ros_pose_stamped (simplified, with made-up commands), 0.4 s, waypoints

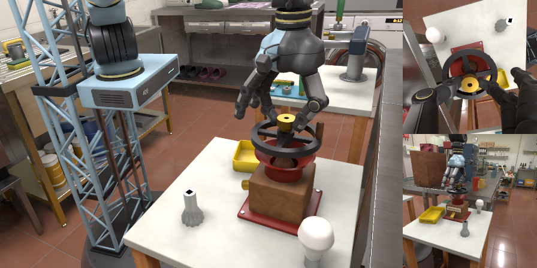R 618 -278 1070, 0 0 -100, -90 45 0, 30, tips 0 -28 176, 30 95 176, 0 26 178, -30 100 175. Camera 647 -838 1357, -31 81 -50, 95 31 -8
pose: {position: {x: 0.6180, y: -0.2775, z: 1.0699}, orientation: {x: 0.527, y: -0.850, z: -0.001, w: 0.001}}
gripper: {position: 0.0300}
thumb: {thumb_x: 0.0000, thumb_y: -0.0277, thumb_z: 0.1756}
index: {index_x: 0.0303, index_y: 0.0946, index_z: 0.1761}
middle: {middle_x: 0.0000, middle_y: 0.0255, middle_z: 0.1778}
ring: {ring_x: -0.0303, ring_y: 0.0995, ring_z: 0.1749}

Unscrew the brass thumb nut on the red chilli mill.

pose: {position: {x: 0.6181, y: -0.2776, z: 1.0698}, orientation: {x: 0.460, y: -0.888, z: 0.001, w: 0.000}}
gripper: {position: 0.0336}
thumb: {thumb_x: 0.0000, thumb_y: -0.0298, thumb_z: 0.1757}
index: {index_x: 0.0303, index_y: 0.0944, index_z: 0.1763}
middle: {middle_x: 0.0000, middle_y: 0.0275, middle_z: 0.1779}
ring: {ring_x: -0.0303, ring_y: 0.0993, ring_z: 0.1750}
